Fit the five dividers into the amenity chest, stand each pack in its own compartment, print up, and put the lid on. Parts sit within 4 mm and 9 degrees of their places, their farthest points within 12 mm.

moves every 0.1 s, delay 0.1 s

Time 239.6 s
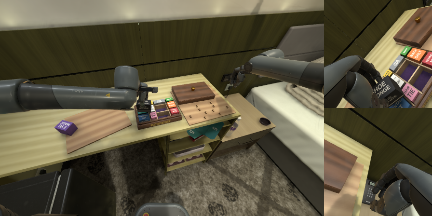C547 R609606398499600500501500600013t517532624i525562625m506562624r487540566e611539286 L484603357499600500502500400034t517481623i526431624m506431625r487458557e401543295

L541502505500482500500
L540508505500484500500
L538513504500488500500e543509522
L525518502500493500500e528507513
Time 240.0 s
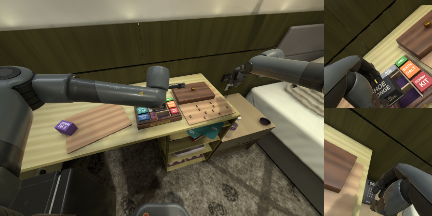C547 R609606398499600500501500600013t517532624i525562625m506562624r487540566e610539286 L501606359500600499525499403034t517481623i526431624m506431625r487458557e420547307

L510519501
L501512500
hold
R499499500 L499500500501500499500
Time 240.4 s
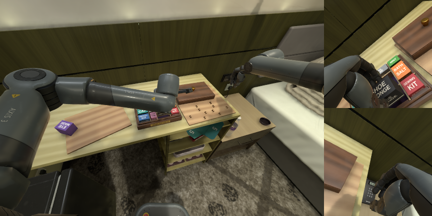C547 R609606398499600500501500600013t517532624i525562625m506562624r487540566e611539286 L504611359500600499527499404034t517481623i526431624m506431625r487458557e424549309

hold
R501500499 L501500500500500500500
hold
L500500500
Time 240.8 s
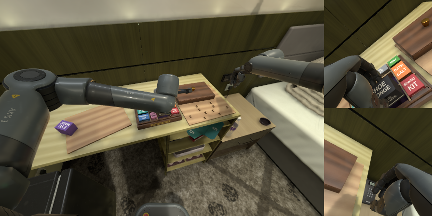C547 R609606398499600500501500600013t517532624i525562625m506562624r487540566e611539286 L504612359500600500527500404034t517481623i526431624m506431625r487458557e424550308

L500507499500502502500
L500514499500503503500
L500514499500502502500
L500510500500501501500
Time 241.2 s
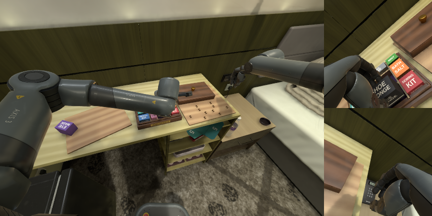C547 R609606398499600500501500600013t517532624i525562625m506562624r487540566e611539285 L504616359497600500524500403034t517481623i526431624m506431625r487458557e425551309

L500510500
L500512499
L500515499
L500516500
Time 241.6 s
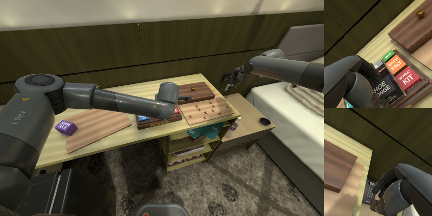C547 R609606398499600500501500600013t517532624i525562625m506562624r487540566e611539286 L504621359497600500524500403034t517481623i526431624m506431625r487458557e425554309

L500514500
L500510500
L500505499
hold
